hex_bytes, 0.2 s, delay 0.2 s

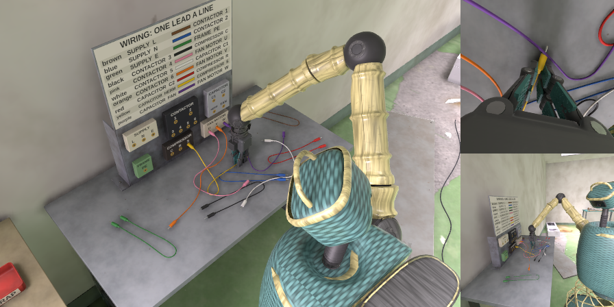R 36 1174 1108, 2 100 2, 73 0 -69, 10. Base. Camera 1193, 0 72 70, 100 0 0

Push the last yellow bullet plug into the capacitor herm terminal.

8097FB6F8800800800FFF800800800
